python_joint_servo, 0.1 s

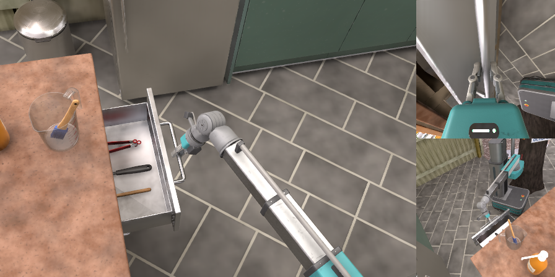R joints 90 182 178 29 -80 19, 135 -876 109, 47 -18 -86, -80 32 -50, 13. Torso joints 414. Camera 573 -318 1504, -35 -34 -87, -81 58 9
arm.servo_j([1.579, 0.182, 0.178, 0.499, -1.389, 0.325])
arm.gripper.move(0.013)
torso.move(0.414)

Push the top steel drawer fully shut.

arm.servo_j([1.538, 0.189, 0.185, 0.495, -1.370, 0.359])
arm.gripper.move(0.000)
